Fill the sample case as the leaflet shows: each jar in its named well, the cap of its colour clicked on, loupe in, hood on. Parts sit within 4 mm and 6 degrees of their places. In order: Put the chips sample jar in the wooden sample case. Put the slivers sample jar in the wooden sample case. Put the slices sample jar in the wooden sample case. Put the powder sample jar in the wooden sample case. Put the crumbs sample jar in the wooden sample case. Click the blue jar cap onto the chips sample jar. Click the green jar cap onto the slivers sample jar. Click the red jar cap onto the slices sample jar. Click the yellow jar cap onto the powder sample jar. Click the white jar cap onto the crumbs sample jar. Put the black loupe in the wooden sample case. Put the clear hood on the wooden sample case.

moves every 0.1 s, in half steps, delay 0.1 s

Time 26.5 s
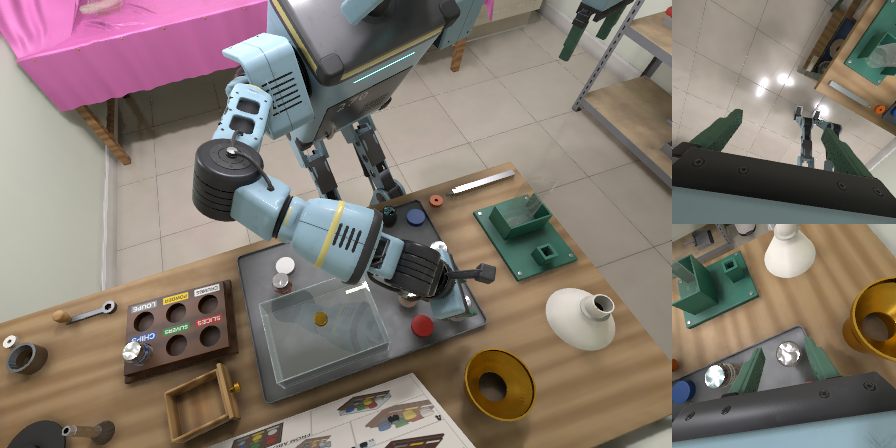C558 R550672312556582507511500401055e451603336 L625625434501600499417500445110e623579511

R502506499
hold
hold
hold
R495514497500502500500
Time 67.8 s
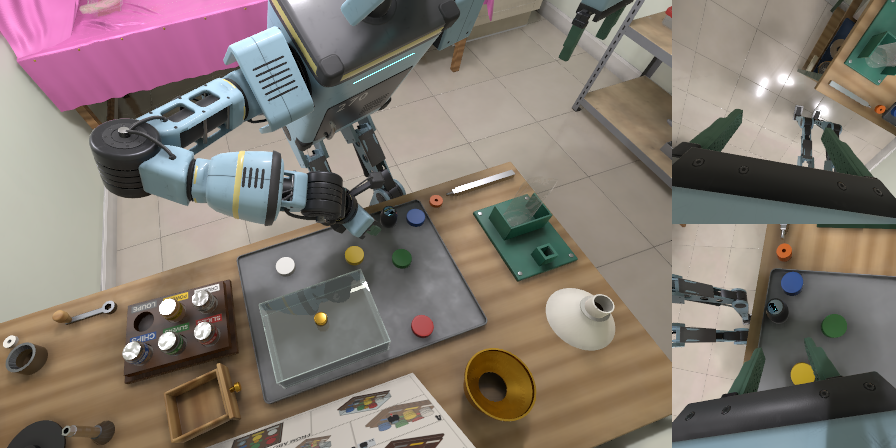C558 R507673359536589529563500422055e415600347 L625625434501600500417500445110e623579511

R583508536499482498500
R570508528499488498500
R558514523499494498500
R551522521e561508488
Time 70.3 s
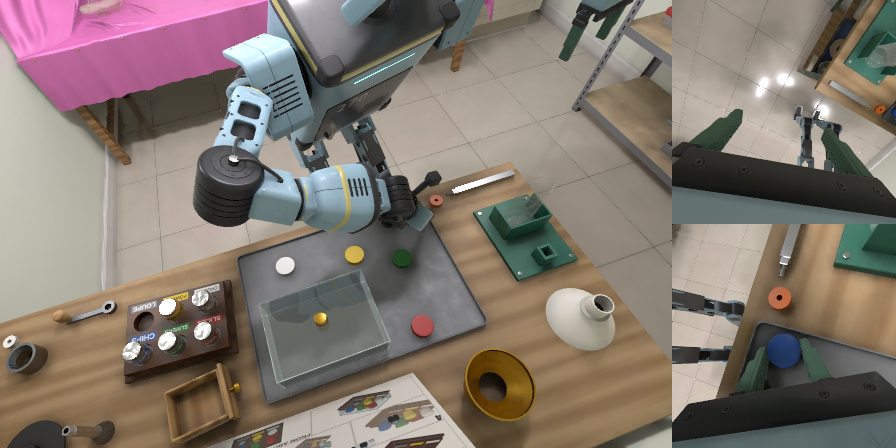C558 R535690370533588534573500431044e451606336 L625625434501600499417500445110e623579511

hold
R498482501
R495464497
R484444490
R469432483
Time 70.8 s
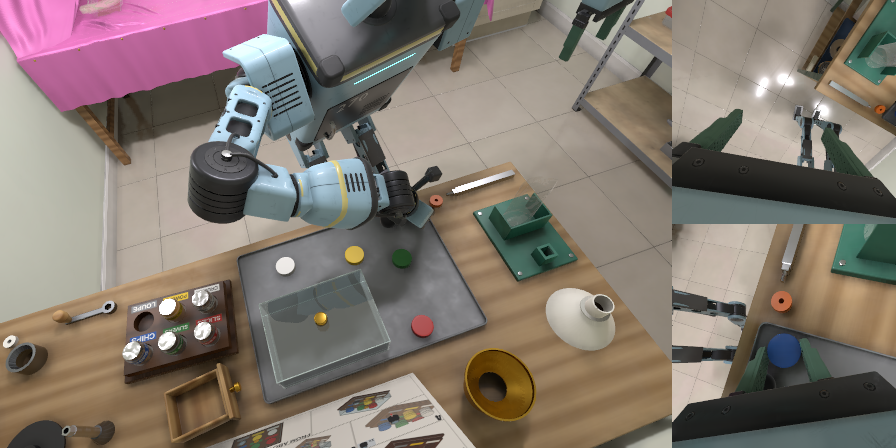C558 R535685370533588534573500431044e449604336 L626625434501600499417500445110e623579511

R452432476
R442442471501502502500
R436454466501508502500e412500520
R431464464500516500500e406508527
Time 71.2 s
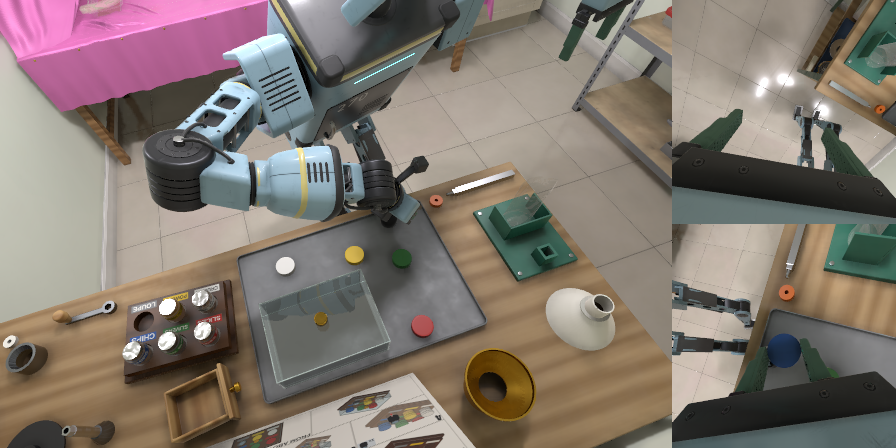C558 R524671365533588534571500430044e435600339 L625625434501600499417500445110e623579511

R423470458500524500500e398514536
R415472454501528502500e394526543
R410474451499526503500
R406476451499522503500
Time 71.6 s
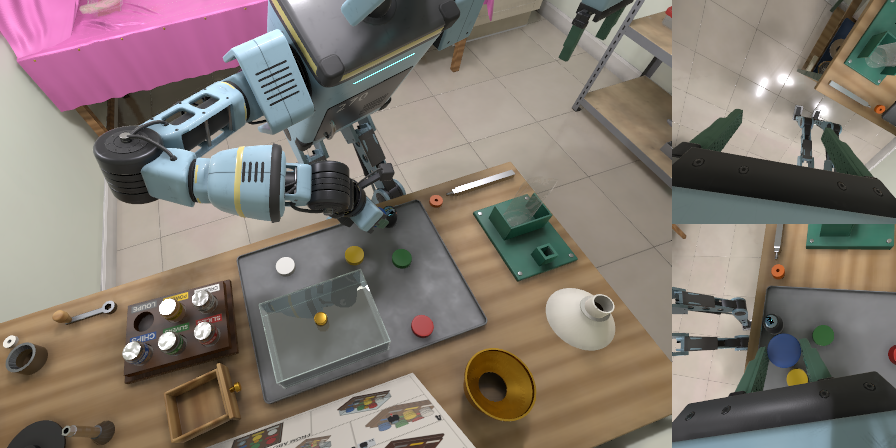C558 R507664355539588528558500418044e413603347 L625625434500600499417500445110e623579511

R405478449501520502500
R405480447501520502500
R403482448499520503500
R402484446499520503500
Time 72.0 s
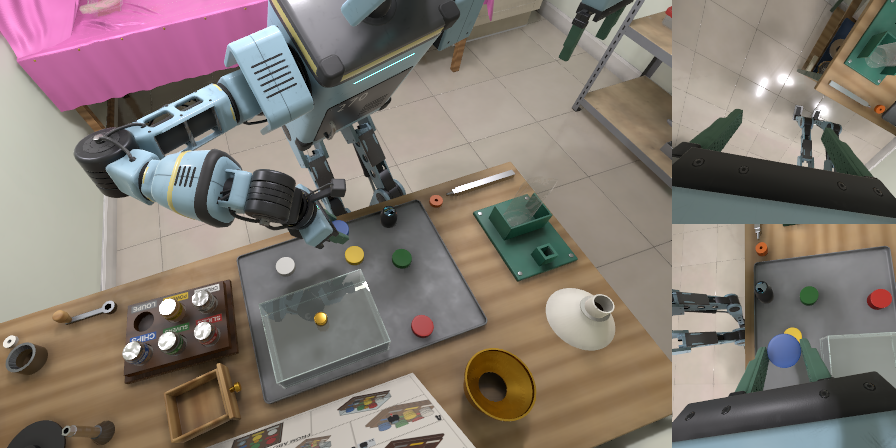C558 R487659345543588521545500410044e393614359 L625625434500600499417500445110e623579511

R402486446501520502500
R402488446501520502500
R400490446499520503500
R400492446499520503500e480538536
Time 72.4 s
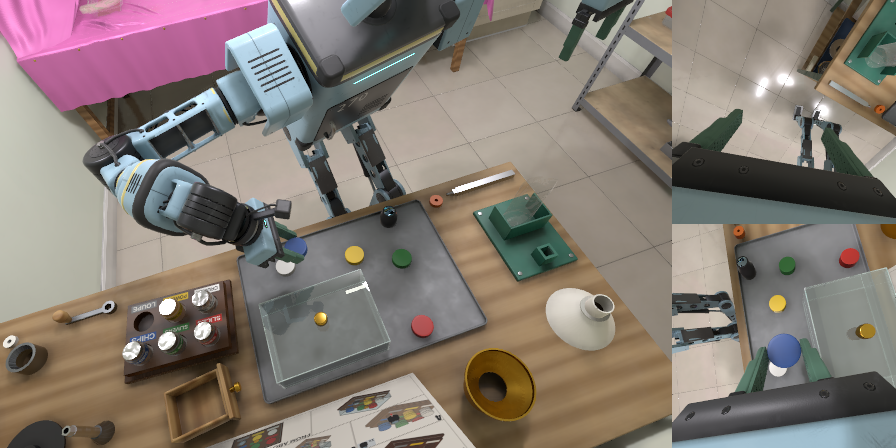C558 R466656333545588515531500405044e383628370 L625625434501600499417500445110e623579511

R400496444499520503500e483528533
R400498444499520503500
R400500444499520503500
R400502444501522502500
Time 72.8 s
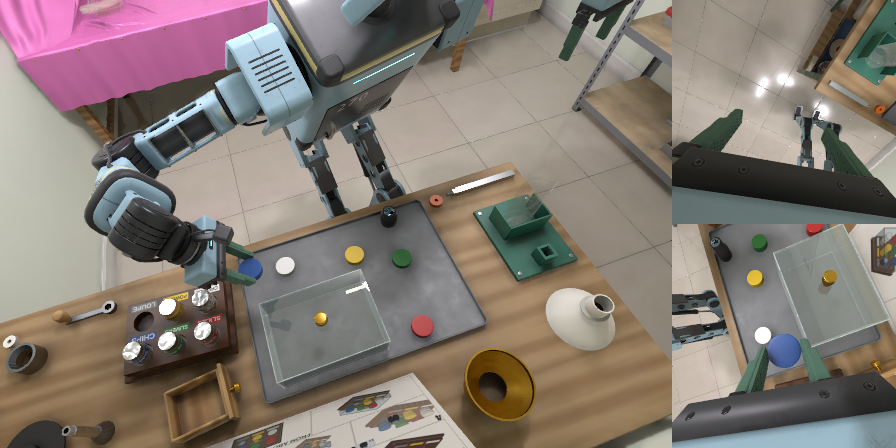C558 R445655322547588508517500401044e380636377 L625625434501600499417500445110e623579511

R400504444500522500500
R400506444498520501500
R398508445499520503500
R398510445499520503500
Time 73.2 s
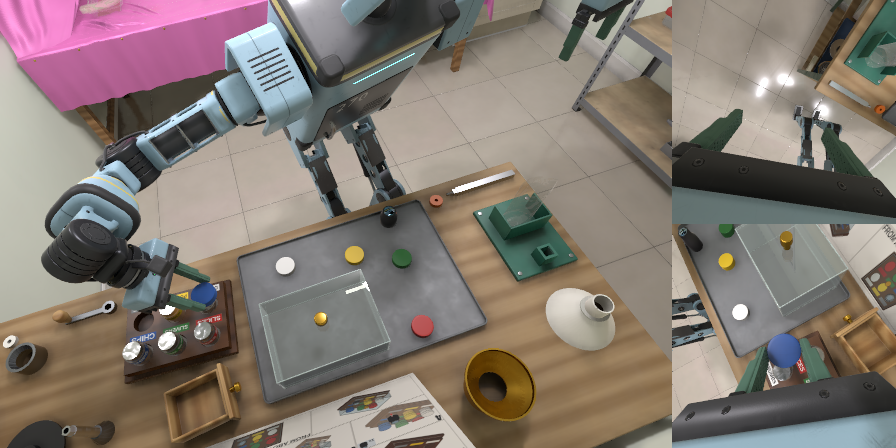C558 R423657311548588501502500400044e379639379 L625625434501600499417500445110e623579511

R400512444499520503500
R405512447499522503500e502472487
R420510455499524503500e503476489
R438508464499524504500
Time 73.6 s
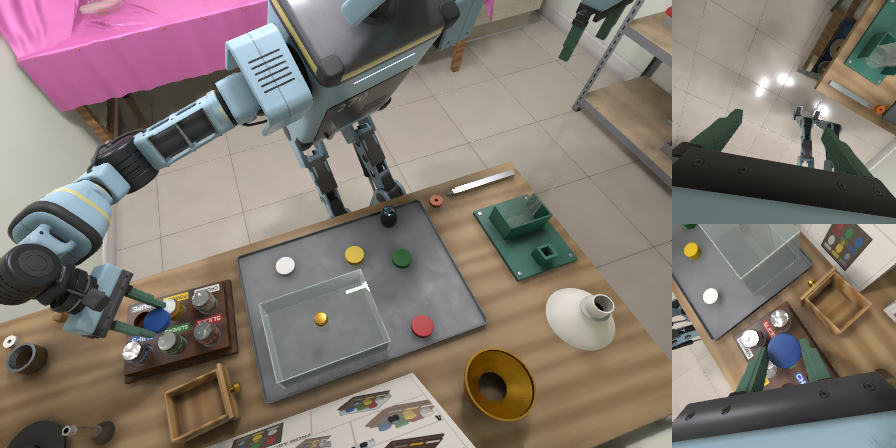C558 R403659300547588494486501401044e380636377 L625625434501600499417500445110e623579511

R448510471499518503500
R453514473
R458522476
R464530480
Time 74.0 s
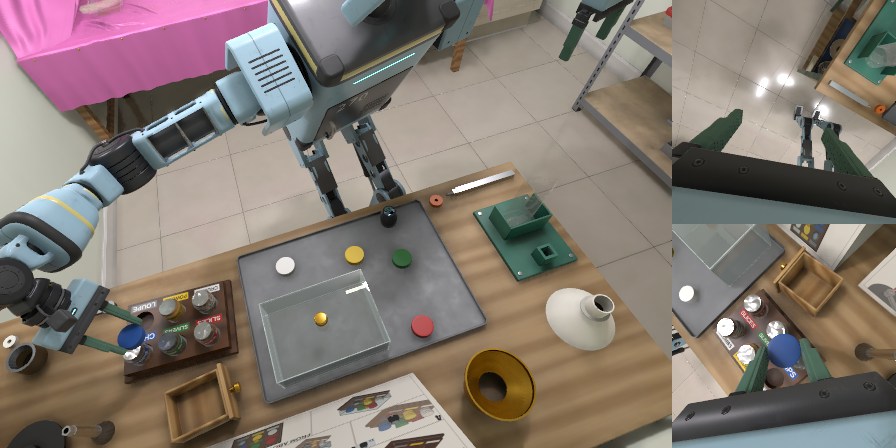C558 R392662294546588489476501403044e381632374 L625625434501600499417500445110e623579511

R472534486
R482532491
R492522496
R497512499
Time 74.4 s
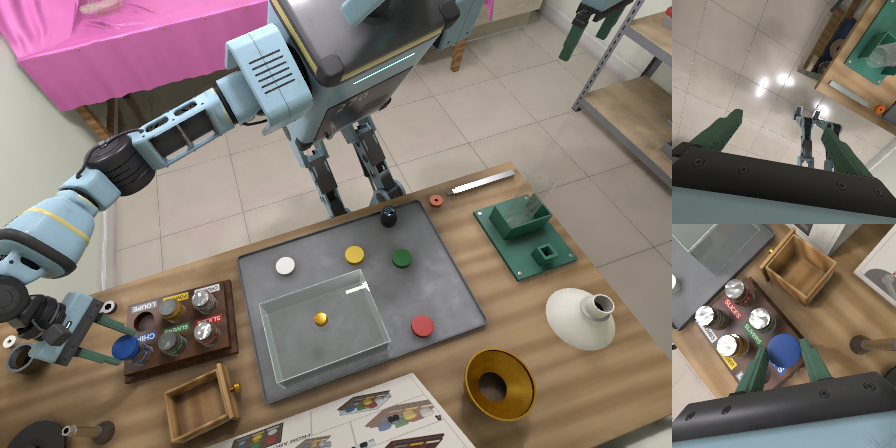C558 R387669291546588489476501403044e382630371 L625625434501600499417500445110e623579511

R500506500
hold
hold
hold
R501504502
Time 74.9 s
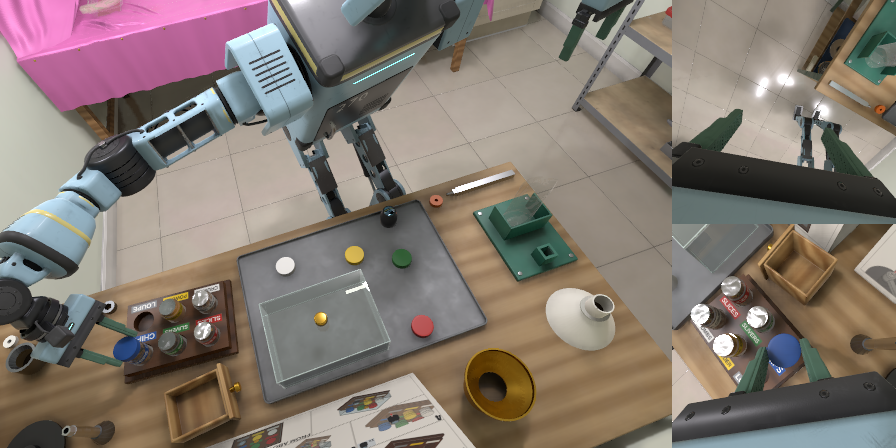C558 R387670291546588489476500403044e382630371 L625625434501600499417500445110e623579511

R499510503
R499514503
R500516500
R500516500
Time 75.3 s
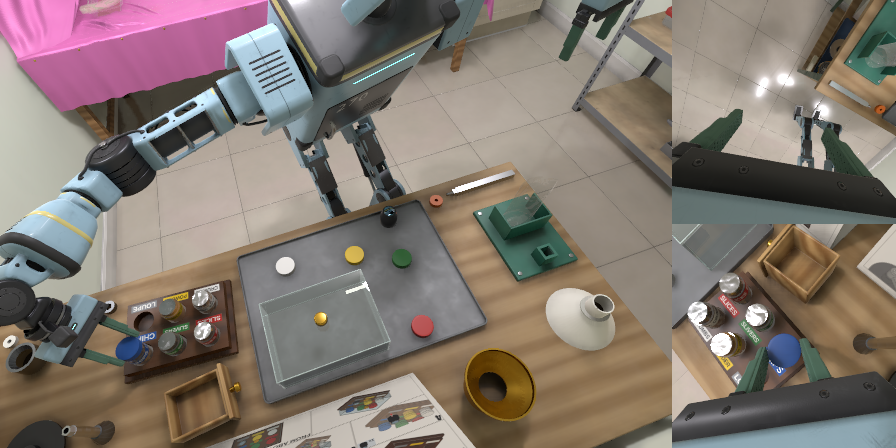C558 R387672292546588489476500403044e382631372 L625625434501600499417500445110e623579511

R500516500
R500518500
R500516500
R498522501501500502500
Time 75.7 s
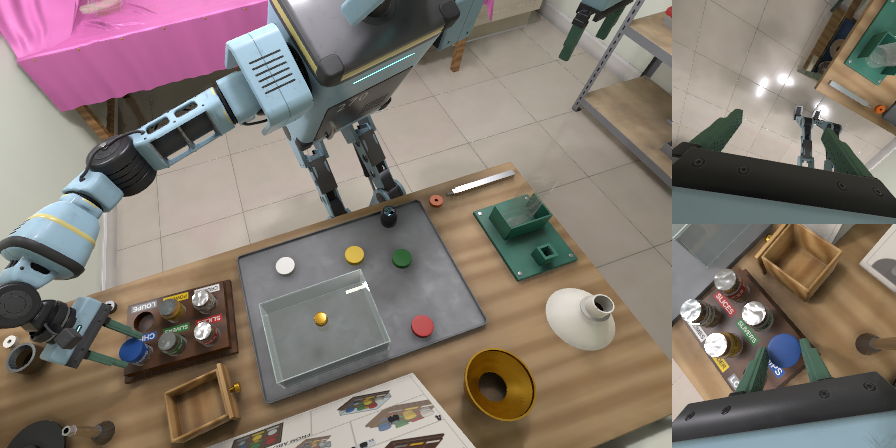C558 R387675292546588489476500403044e382631372 L626625434501600499417500445110e623579511

R499524503
R499524503
R499522503
R499510503
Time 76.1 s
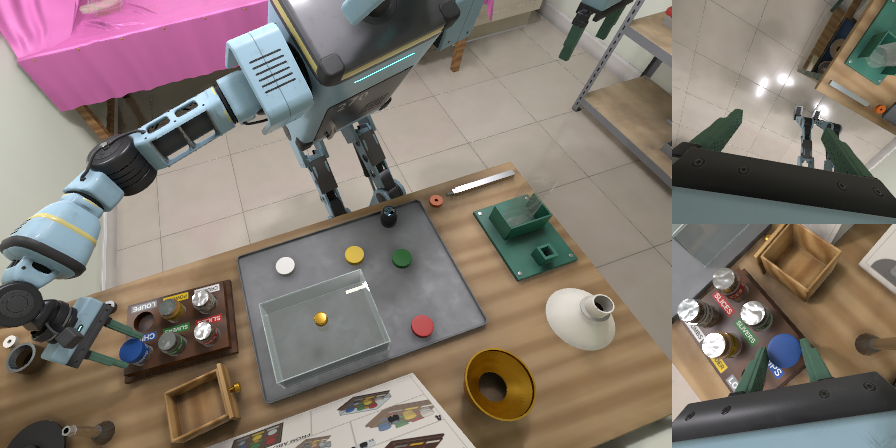C558 R387675291546588488476499403044e382631372 L626625434501600499417500445110e623579511

R499500503
hold
R501498502
hold
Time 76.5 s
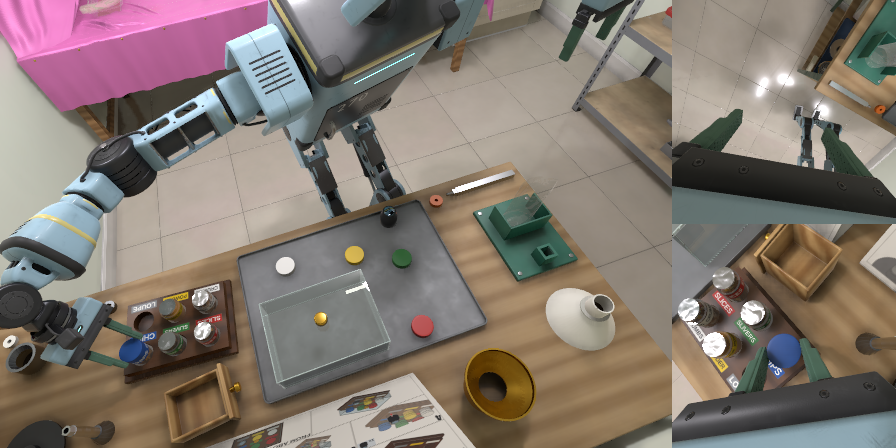C558 R387675292545588489476500403044e382632372 L625625434501600500417500445110e623579511

hold
hold
hold
R500500500500500500512
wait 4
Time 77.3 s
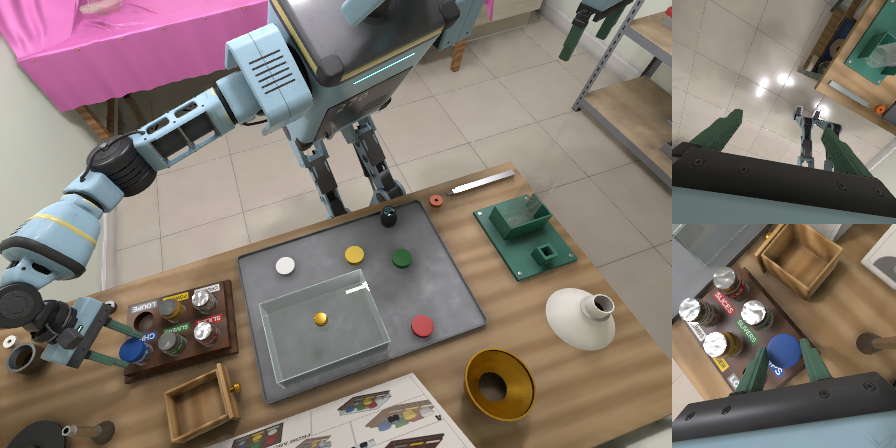C558 R387675292545589489476500403044e382631372 L625625434501600499417500445110e623579511

hold
hold
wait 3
R503482501
R511466503
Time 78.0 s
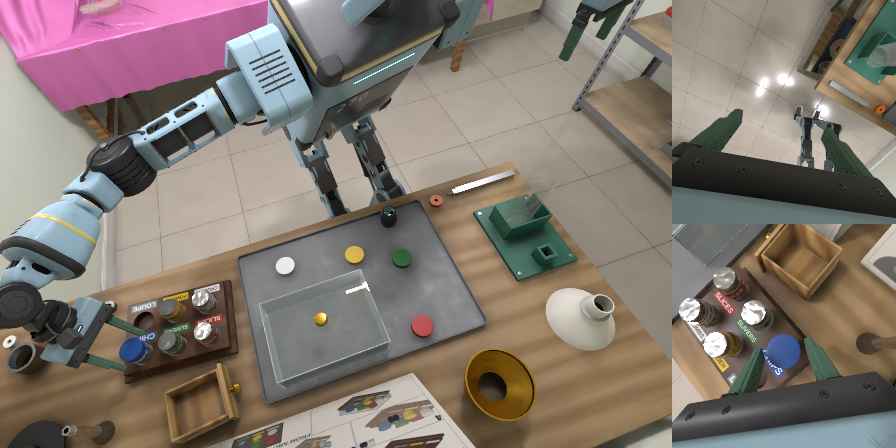C558 R387675292545589489476500403056e382631372 L625625434501600499417500445110e623579511

R533456510
R555456520
R568468526500496500500
R574482528500492500500e490514520
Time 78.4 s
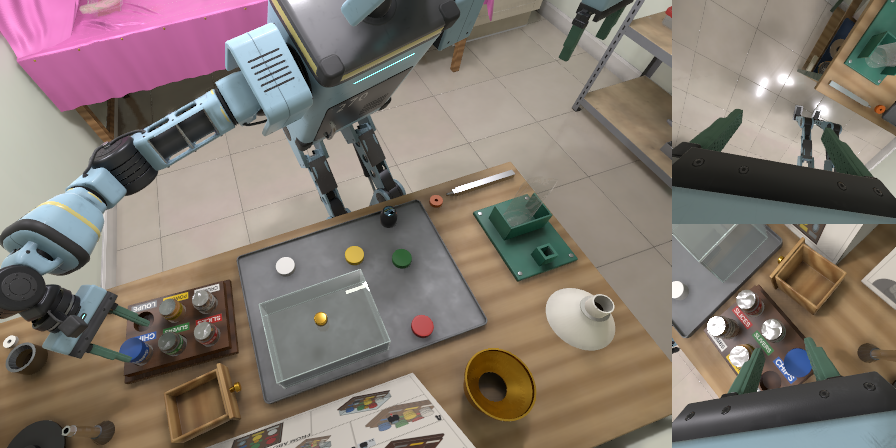C558 R395666295545589489476500403056e381634375 L625625434501600499417500445110e623579511

R579496529501484502500
R586502533501478504500
R596504536501480504500
R603504538503482501500
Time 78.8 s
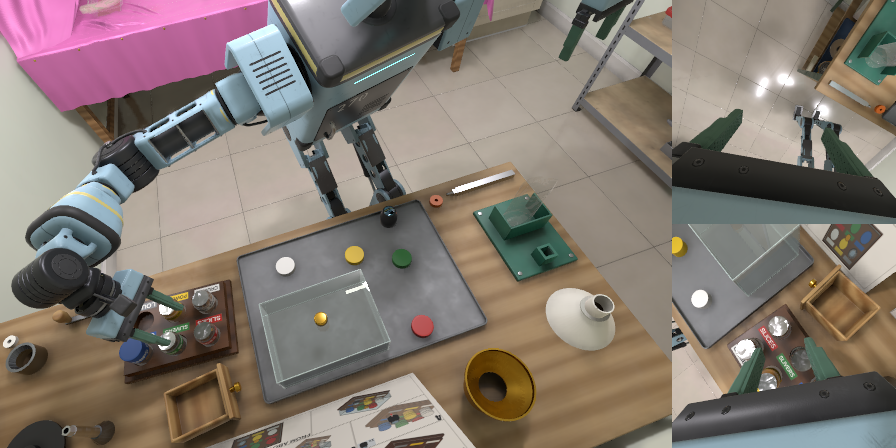C558 R413664301543590494488499401056e379636378 L625625434501600500417500445110e623579511

R605506539503484501500
R605504539501484502500
R606504541501484502500
R605504539501484502500
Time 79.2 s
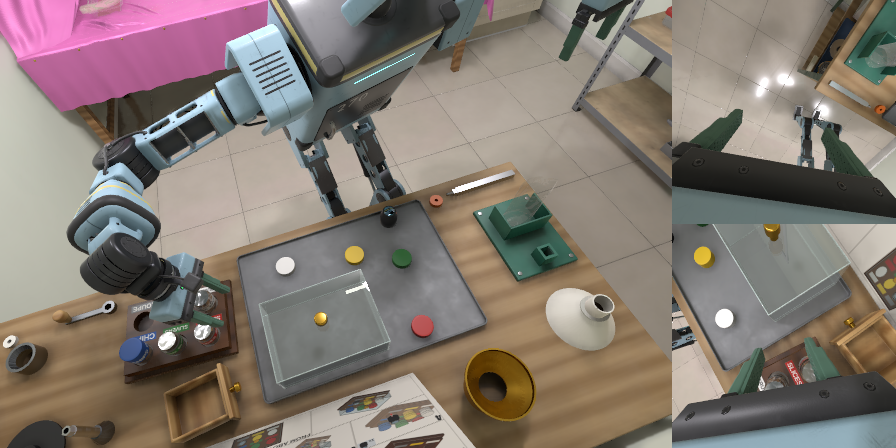C558 R435665310542591500500500400056e380637377 L625625434501600500417500445110e623579511

R607506538500484500500
R607506538500484500500
R607504538501484502500
R607504538501484502500
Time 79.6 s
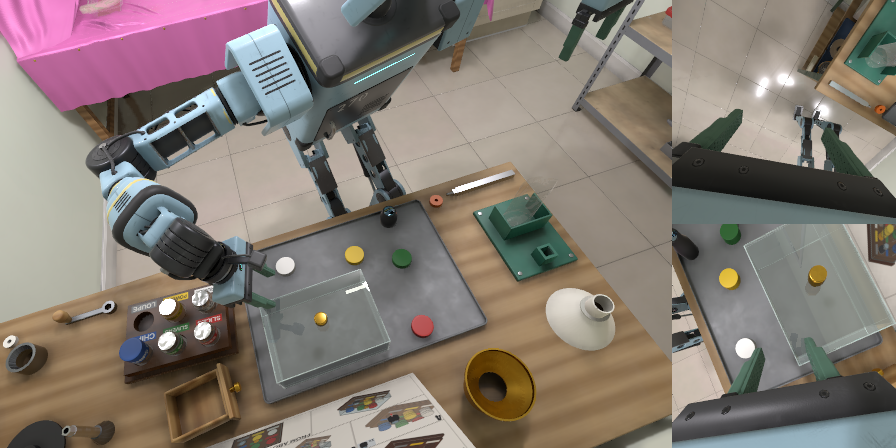C558 R458666318540592504512499401056e382631372 L625625434501600500417500445110e623579511

R607506538501484502500
R605506539501486502500
R605504539501486502500e561440442
R605504539501484502500
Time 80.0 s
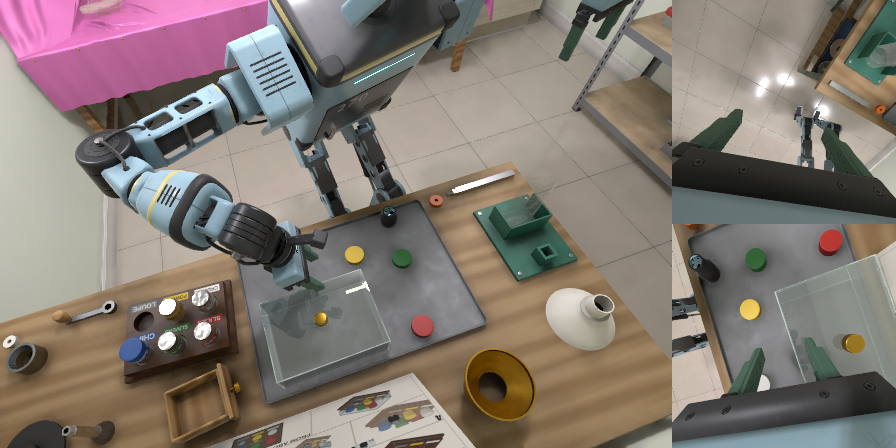C558 R480667327536593508523500403056e391617361 L625625434501600500417500445110e623579511

R605506537500482500500
R602504534498482501500
R583506530499480503500
R567506524499478503500
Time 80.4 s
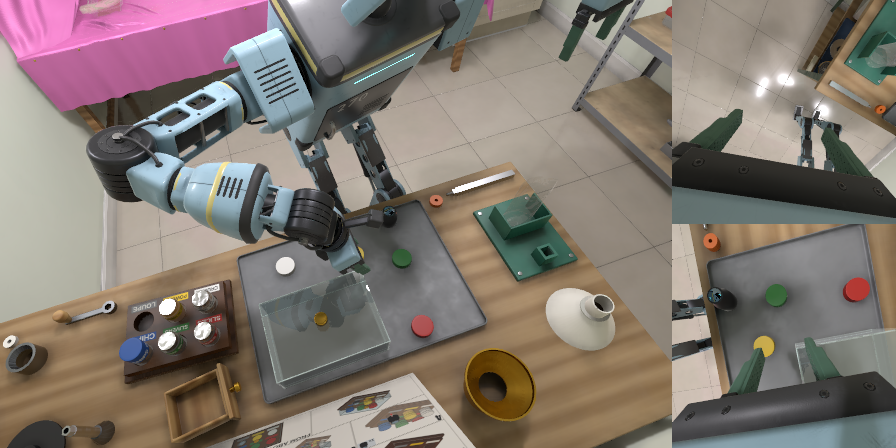C558 R502668335533594512536500407056e408605349 L625625434501600500417500445110e623579511

R557510519501484502500
R557514519e558490477
R557522519e554498478
R554528518
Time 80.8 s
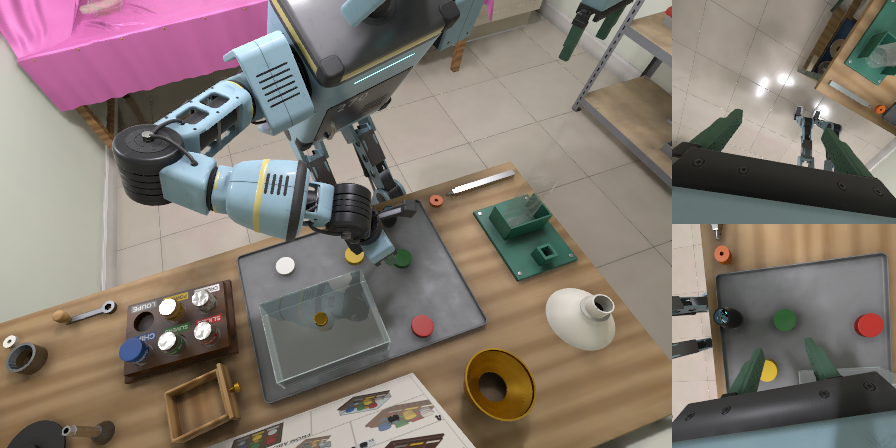C558 R514671340530594515544501410056e423600343 L625625434501600500417500445110e623579511

R545538515
R536546513
R521544508
R511538503
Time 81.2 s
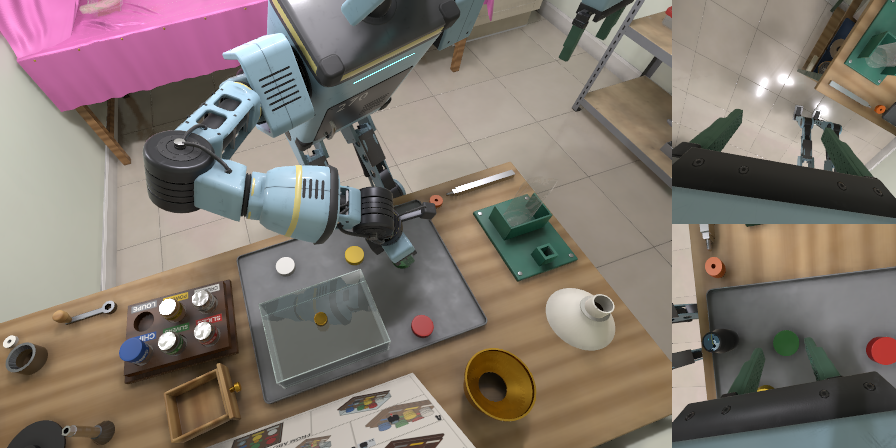C558 R523679343530594515544500410056e434601339 L626625434501600500417500445110e623579511

R504524501
R500512500
hold
R500502500
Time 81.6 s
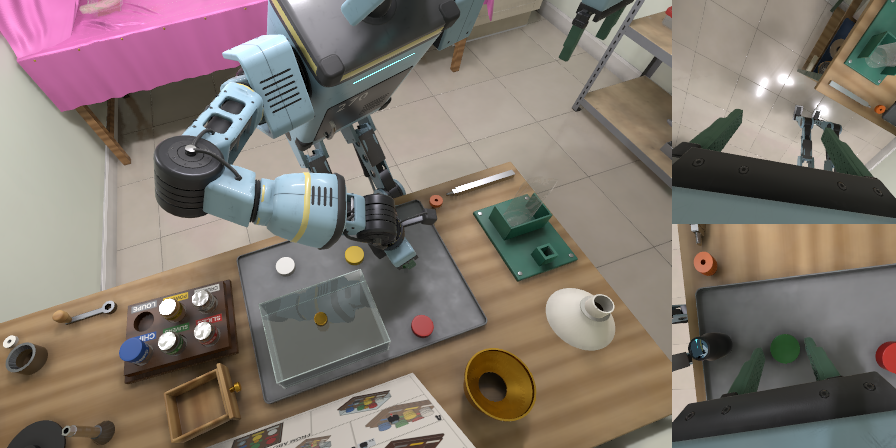C558 R524684343531594515544500410056e437602338 L625625434501600499417500445110e623579511

hold
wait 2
R498512501
R498524501
R498530501
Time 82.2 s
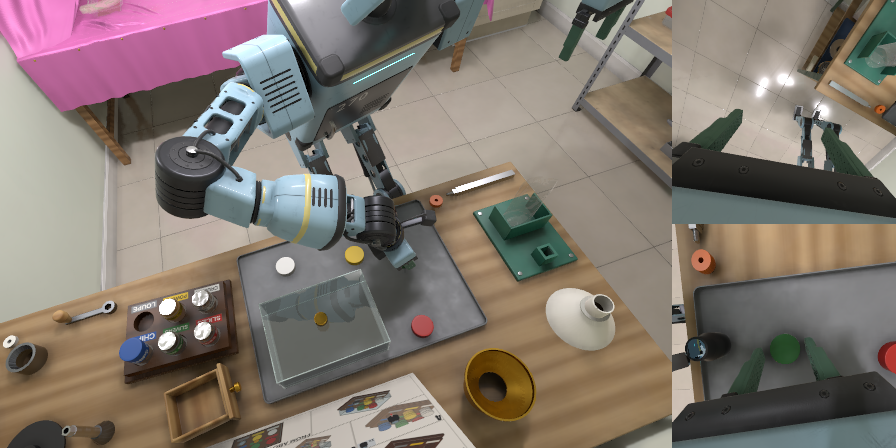C558 R524686343531594515544500410056e437603338 L625625434501600499417500445110e623579511

R500524500
R501512502
R500504500
hold
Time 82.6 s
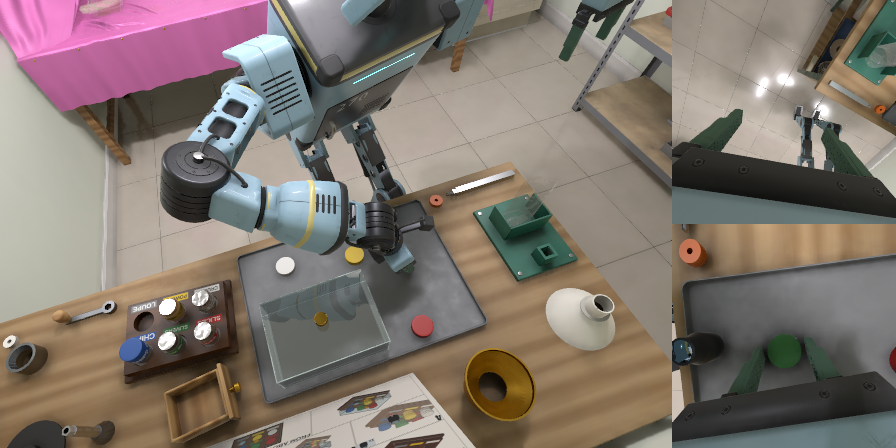C558 R524690343531594515544500410056e438605337 L626625434501600499417500445110e623579511

R500500500499500498474
hold
hold
hold
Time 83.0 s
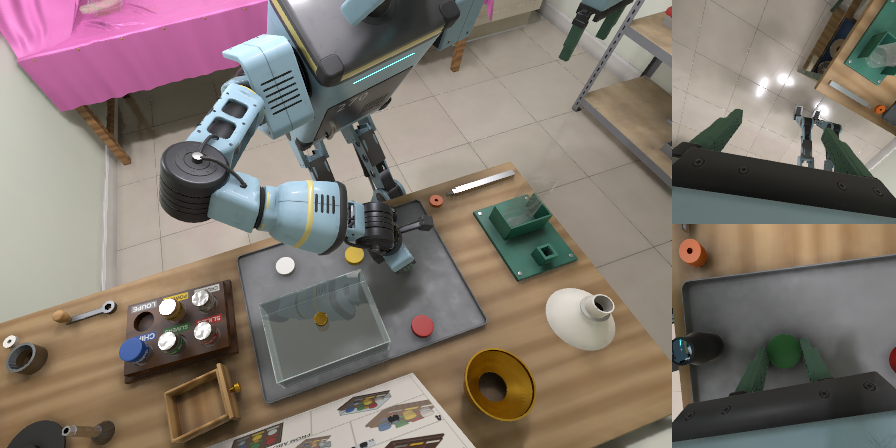C558 R524690343531594515544499410044e438605337 L625625434501600499417500445110e623579511

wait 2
R497484499
R495464497501500502500
R485440494e472482511
R471426488e453480517
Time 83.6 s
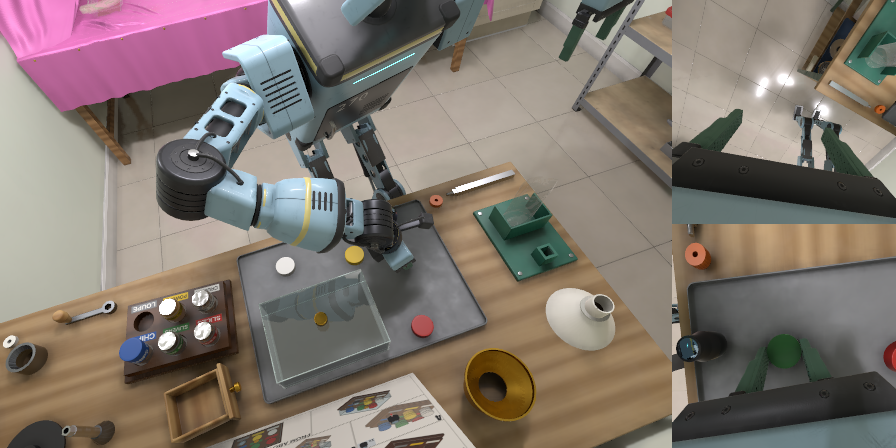C558 R524686343531594515544500410044e436603338 L625625434501600499417500445110e623579511

R452428482e435490521
R439440476e430496525
R428454473e427504528
R420466469e426512531
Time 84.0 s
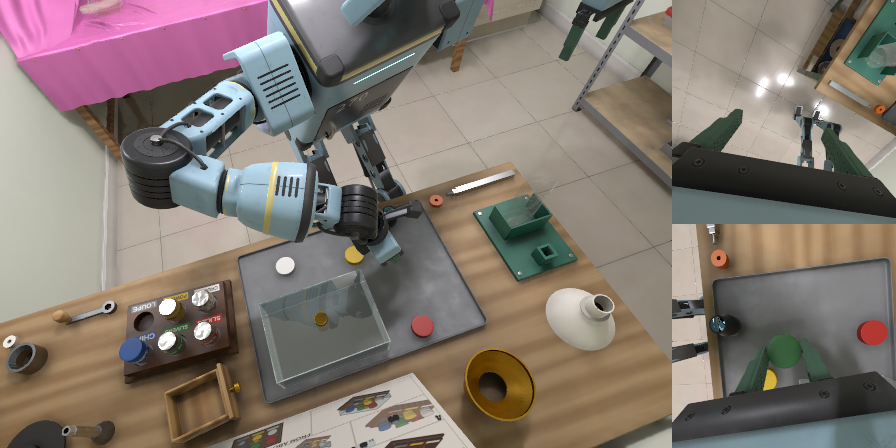C558 R514672339531594515544500410044e424601342 L625625434501600499417500445110e623579511

R413474465e423524534
R405482462498500501500e422532538
R398488460e425540541
R394494459e433548541
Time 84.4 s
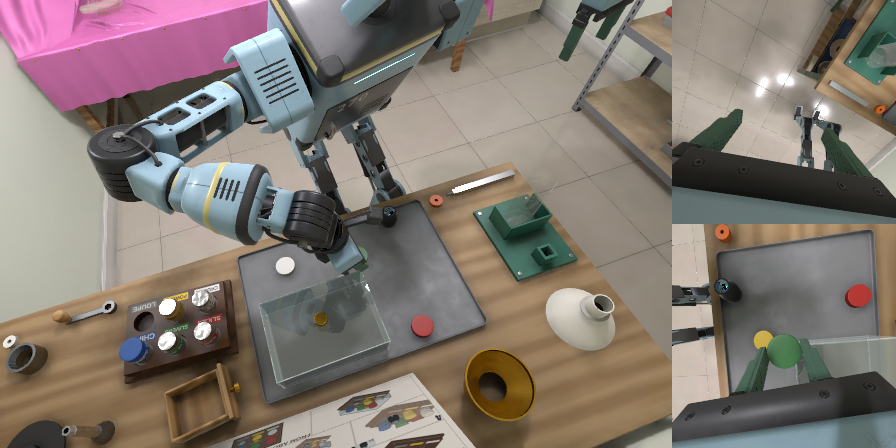C558 R496665332531594515544500410044e406605350 L626625434500600499417500445110e623579511

R394498459
R393498457
R393496457499500503500
R391496458
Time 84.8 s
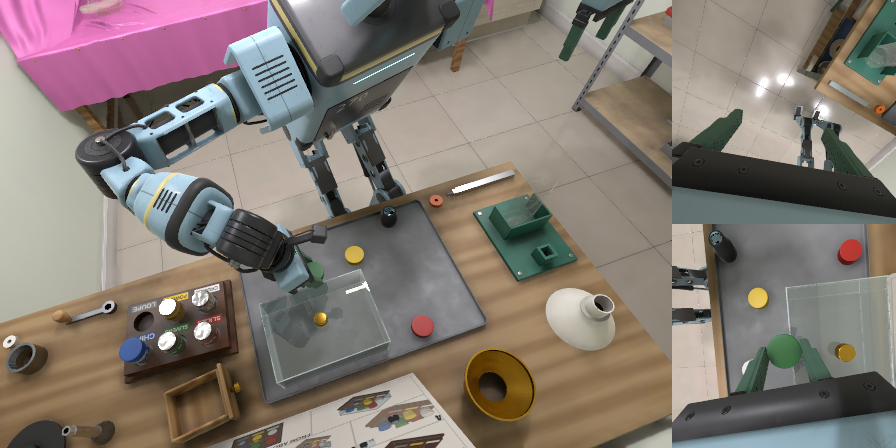C558 R473664323532594515544500410044e393616359 L625625434501600499417500445110e623579511

R391498458
R391498458
R393498457
R393498457499500503500
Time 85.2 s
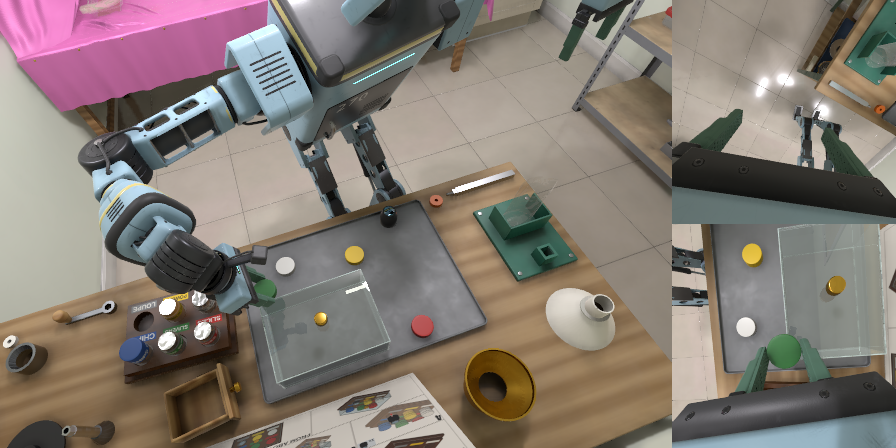C558 R450663315531594515544500410044e386624366 L625625434501600499417500445110e623579511

R393496457
R393496457
R398498460
R410498464499500504500
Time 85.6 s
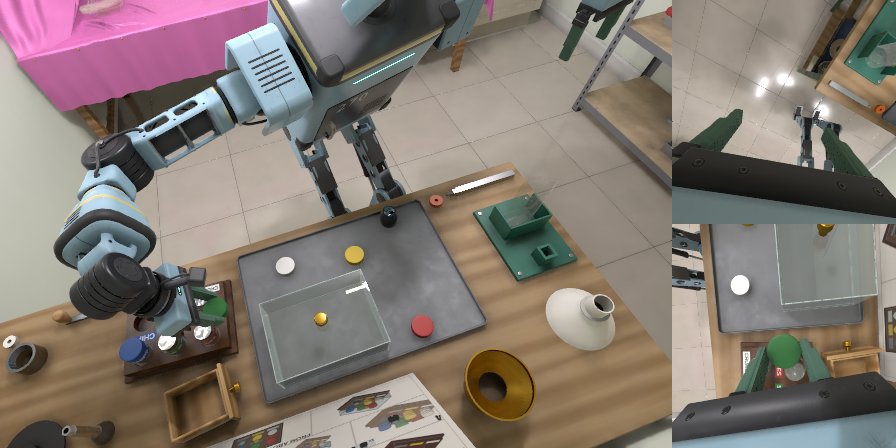C558 R428662306532594515544500410044e384626368 L625625434501600499417500445110e623579511

R427500469
R441506475
R449516479
R454522481
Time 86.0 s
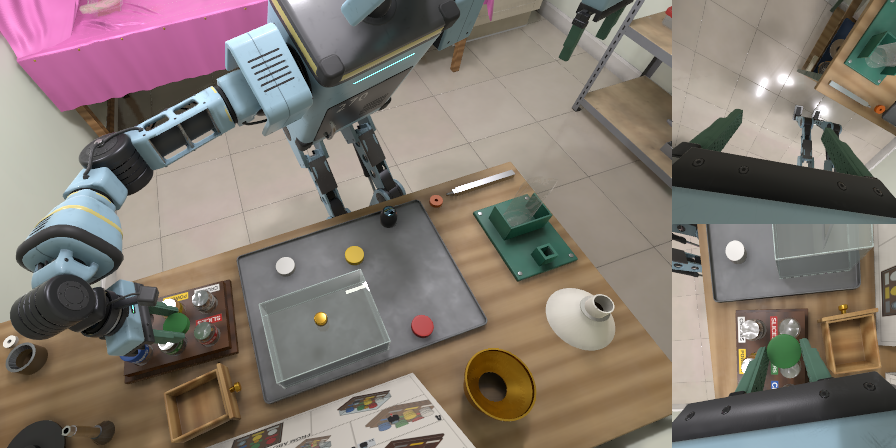C558 R412663299531594515544500410044e386624367 L626625434501600499417500445110e623579511

R466528486
R480532492
R492524496
R497514499
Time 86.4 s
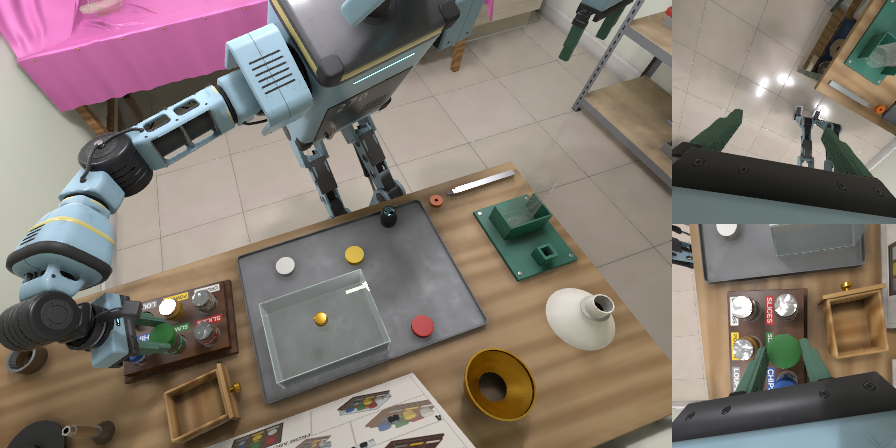C558 R404668297530594515544500410044e387623365 L625625434501600499417500445110e623579511

hold
R500502500
hold
hold
R497504499
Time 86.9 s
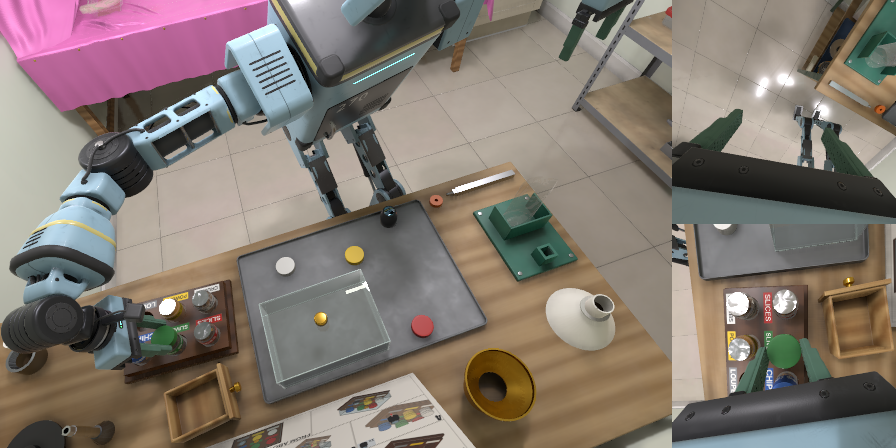C558 R404670296530594515544500410044e387623365 L625625434501600499417500445110e623579511

R497510499
R497514499
R500514500
R500514500
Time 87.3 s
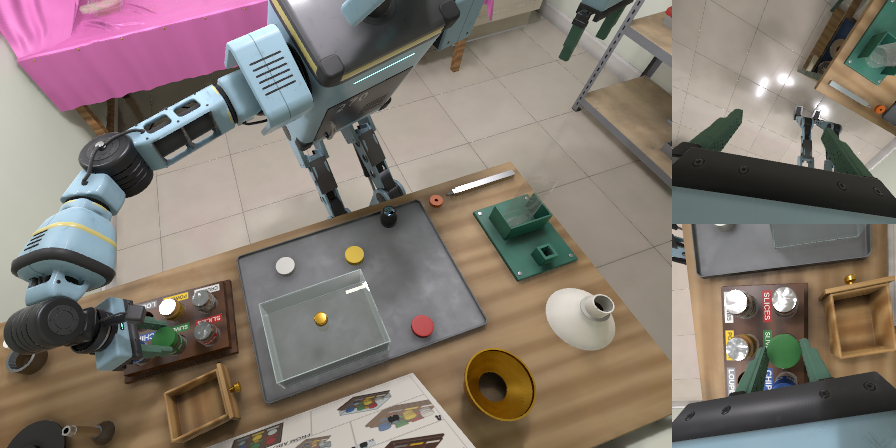C558 R404672296530594515544500410044e387623365 L625625434501600499417500445110e623579511

R500518500
R500518500
R500516500
R500520500
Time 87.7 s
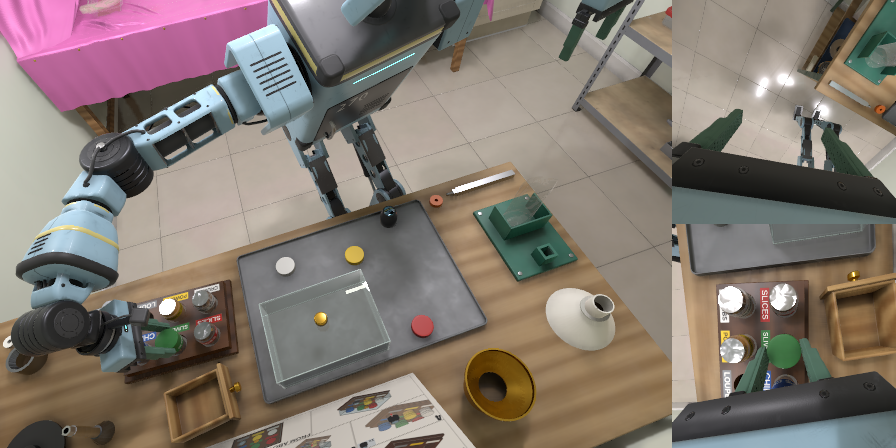C558 R404675296530594515544500410044e387623365 L625625434501600499417500445110e623579511

R500524500
hold
R499522503
R499512503
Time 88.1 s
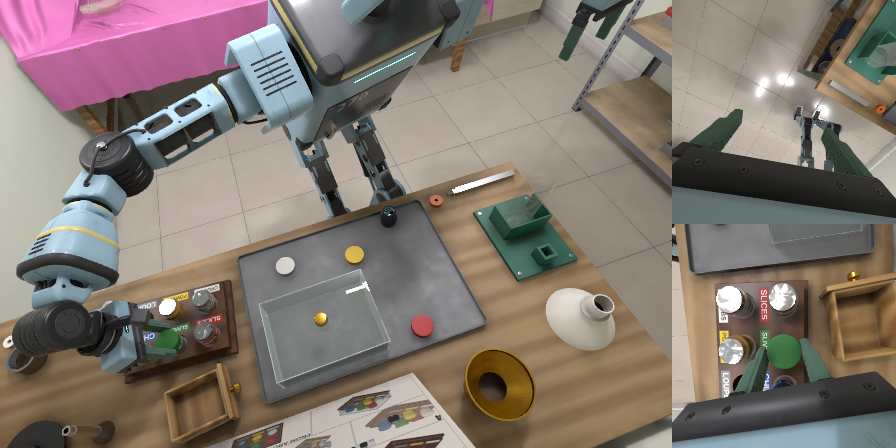C558 R404675296530594515544500410044e387623365 L626625434501600499417500445110e623579511

R499502503
R499500503
hold
hold
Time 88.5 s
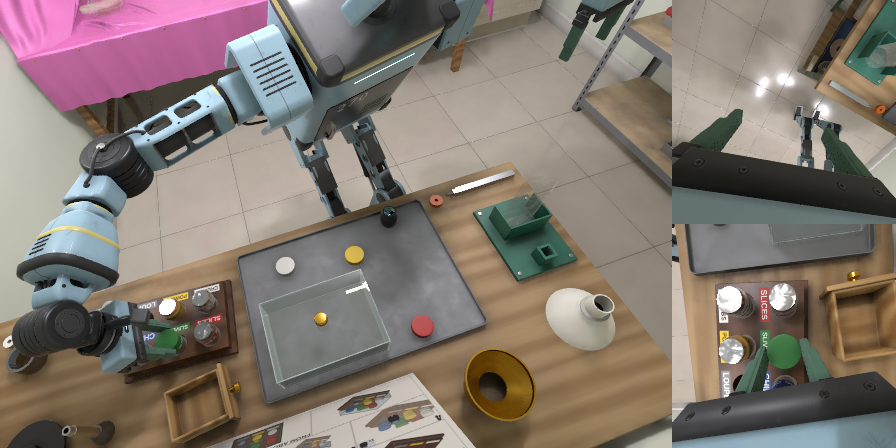C558 R404675296530594515544500410044e387624365 L626625434501600500417500445110e623579511

hold
R500500500500500500512
hold
hold
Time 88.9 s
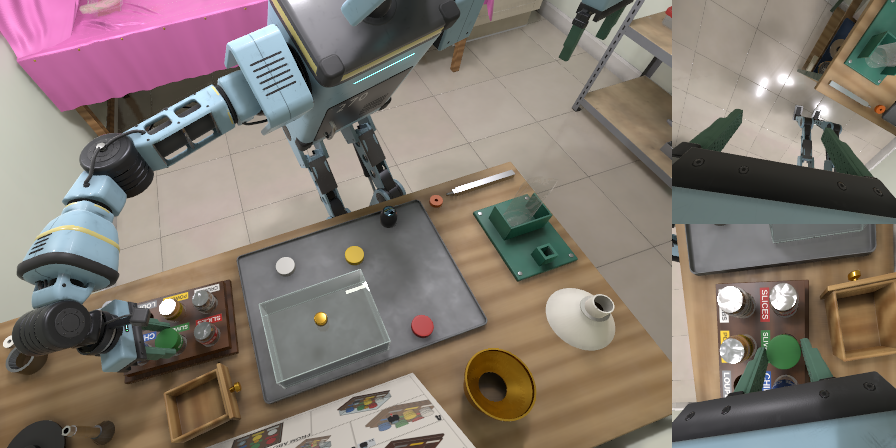C558 R404675296530594515544500410053e387624365 L626625434501600499417500445110e623579511

hold
hold
hold
R504484501
R515470501
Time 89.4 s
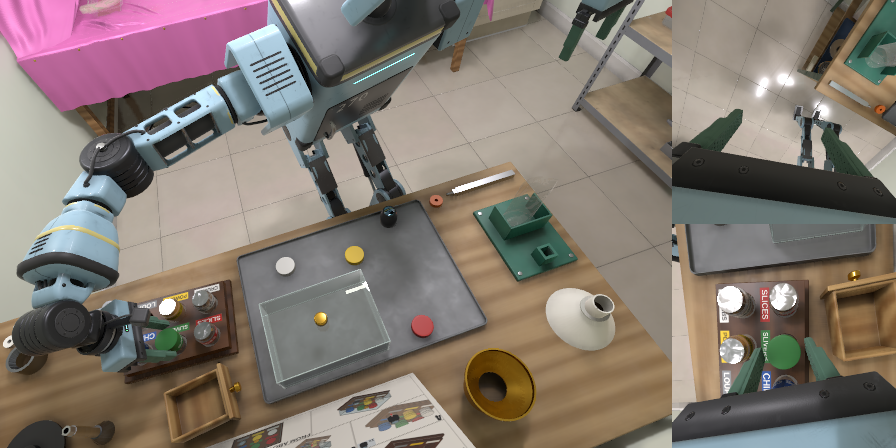C558 R404675296530594515544500410056e387624365 L625625434501600499417500445110e623579511

R537462503500496500500
R554464505500484500500
R549474507502452499500
R537486509502420499500e533464460
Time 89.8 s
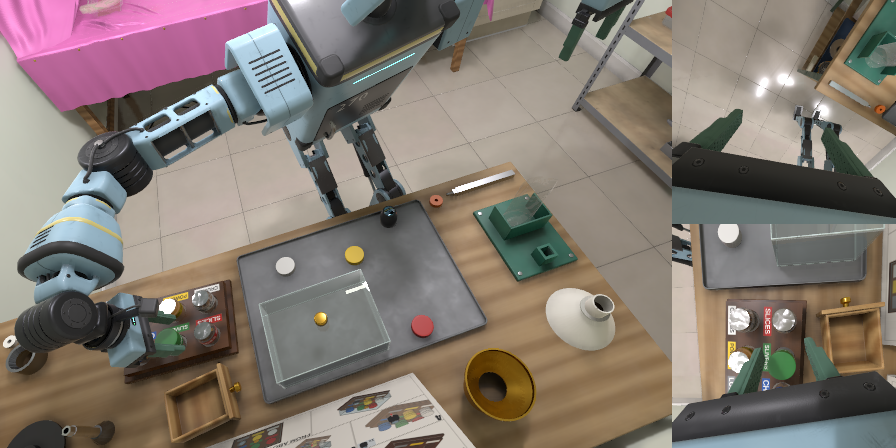C558 R412667297529594517553500415056e387622365 L625625434501600499417500445110e623579511

R552486510503406497500e543466458
R575482511503402497500
R588478511502400499500
R590480511503400501500
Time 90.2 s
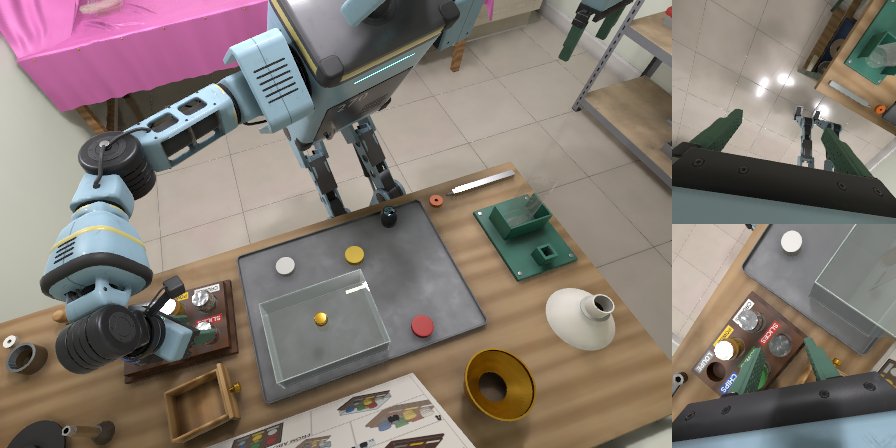C558 R425664299511593534595500469056e396614356 L625625434501600500417500445110e623579511

R589480509504402501500
R587484507504402499500
R588488505504402499500
R590490504503402501500
